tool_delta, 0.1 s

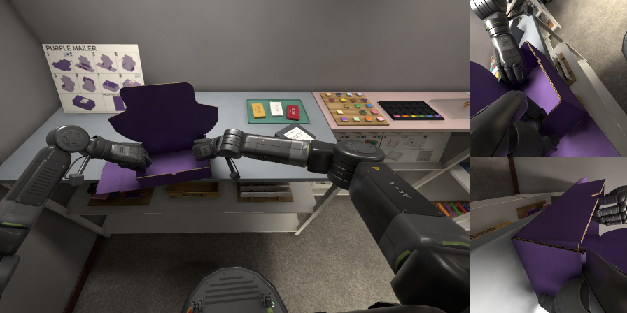R -108 538 460, -4 71 71, -97 15 -20, 4, tips 15 37 124, 20 56 125, 4 55 123, -13 54 122, -28 56 109. L -330 517 366, -9 97 24, -98 -5 -18, 0, tips 17 -40 124, 23 -52 126, 5 -52 124, -12 -47 122, -28 -49 109. Base. Head -5 47. Camera 1341, 1 77 63, 100 -1 0

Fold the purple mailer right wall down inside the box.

R508496510501495500496t503527488i499487495m500497499r500500500l500500500 L500500506500500500500t501472487i497519491m500505497r500499500l500499500 B500500500
